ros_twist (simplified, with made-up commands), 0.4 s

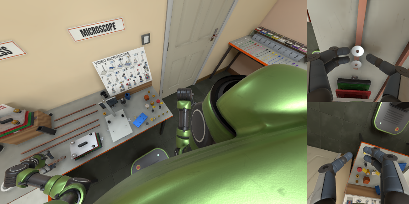R 328 -414 187, 0 0 -100, -37 93 0, 26, tips 0 -22 145, 12 21 147, -12 21 146. L 458 587 24, 0 0 -100, 100 0 0, 34, tips 0 26 129, 12 -25 131, -12 -25 131. Base. Camera 92 -32 879, 46 -26 -85, -49 -87 0

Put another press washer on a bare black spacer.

right_twist: {linear: {x: 0.000, y: 0.000, z: 0.000}, angular: {x: 0.00, y: 0.00, z: 0.00}}
right_gripper: {position: 0.026}
right_thumb: {thumb_x: 0.000, thumb_y: 0.000, thumb_z: 0.000}
right_index: {index_x: 0.000, index_y: 0.000, index_z: 0.000}
right_middle: {middle_x: 0.000, middle_y: 0.000, middle_z: 0.000}
left_twist: {linear: {x: -0.001, y: 0.001, z: -0.016}, angular: {x: 0.02, y: -0.01, z: 0.00}}
left_gripper: {position: 0.034}
left_thumb: {thumb_x: 0.000, thumb_y: 0.000, thumb_z: 0.000}
left_index: {index_x: 0.000, index_y: 0.000, index_z: 0.000}
left_middle: {middle_x: 0.000, middle_y: 0.000, middle_z: 0.000}
cmd_vel: {linear: {x: 0.000, y: 0.000}, angular: {z: 0.000}}
